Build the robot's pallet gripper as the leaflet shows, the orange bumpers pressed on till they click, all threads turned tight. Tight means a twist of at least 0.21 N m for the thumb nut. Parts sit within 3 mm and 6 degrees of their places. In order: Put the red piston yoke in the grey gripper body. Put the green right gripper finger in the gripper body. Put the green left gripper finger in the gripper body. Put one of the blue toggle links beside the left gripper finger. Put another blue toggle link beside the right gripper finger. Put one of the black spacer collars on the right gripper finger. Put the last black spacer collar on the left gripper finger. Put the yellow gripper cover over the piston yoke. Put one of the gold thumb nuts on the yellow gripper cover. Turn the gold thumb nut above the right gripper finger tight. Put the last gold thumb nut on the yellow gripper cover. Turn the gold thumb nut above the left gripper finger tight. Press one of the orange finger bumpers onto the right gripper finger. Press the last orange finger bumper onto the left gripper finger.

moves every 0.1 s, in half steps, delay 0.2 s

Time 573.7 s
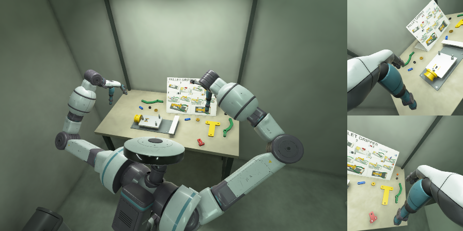C542 R548680477500600500559500581119t521486652i530630654m506630655e602662370 L384700530500600500441500419119t521514652i530370654m506370654e313724449

hold
R500496500e503508506 L500496500
R500484498e504520520 L500486498e505496508
R500468498e503522530 L500470498e509488511
R500456498e499512530 L500456500e509476513
R498446500e495502533 L500446500e509466515
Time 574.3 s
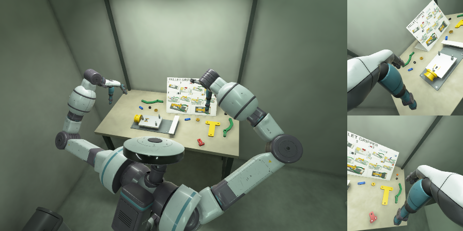C542 R548677476500600500559500581119t521486652i530630654m506630655e602663372 L384698530500600500441500419119t521514652i530370654m506370654e314723449

R498448498500500498500e492496527 L500448498500500500500e509462511
R500448500e492486521 L500446500e507460509
R500458500e493484515 L500458500e502462504
R500462500500500500500e493484513 L500462500e502466504
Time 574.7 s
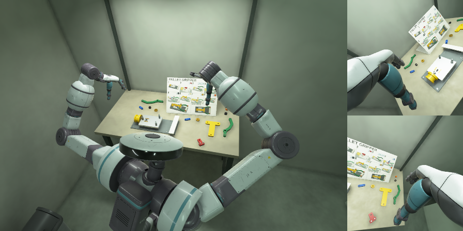C542 R547667476501600500559499581119t521486652i530630654m506630655e601664378 L384687530500600501441501419119t521514652i530370654m506370654e316717452

R500464502e495486512 L500464500e502468504
R500460500e493480511 L500460502e504466504
R500456500e491478513 L500454502e504462504
R500454500e491478515 L500454500e502458504
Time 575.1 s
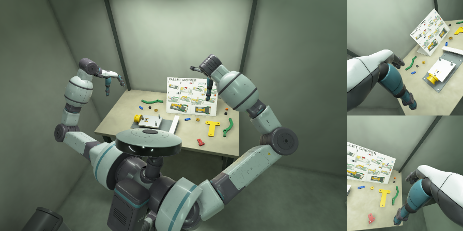C542 R547659476501600501559499581119t521486652i530630654m506630655e600661381 L384679530500600500441500419119t521514652i530370654m506370654e316710453

R500456500e491480515 L502454500e502458502
R500456502e489482515 L502456500e502460502
R502458502e488486519 L502458500e504464504
R502468502e489492517 L502466502e504470504
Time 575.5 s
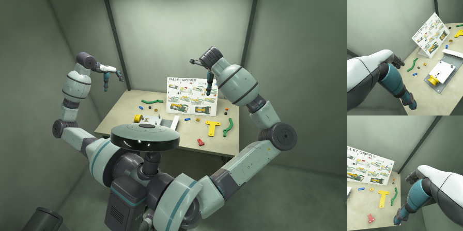C542 R547649476501600501559499581119t521486652i530630654m506630655e598657383 L384670530500600500441501419119t521514652i530370654m506370654e317701454

R500482502498500500500e493496511 L502480502e506482503
R502498502 L500496502e506496503
Le504502504
L500502500
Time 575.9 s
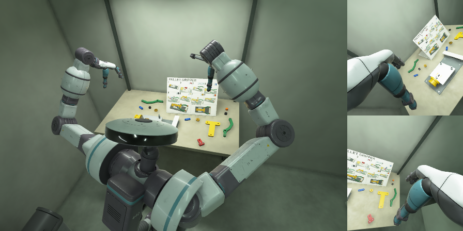C542 R548644477500600500559500581119t521486652i530630654m506630655e596655386 L384664530500600500441500419119t521514652i530370654m506370654e318695455

L500496500500500500500
hold
hold
hold
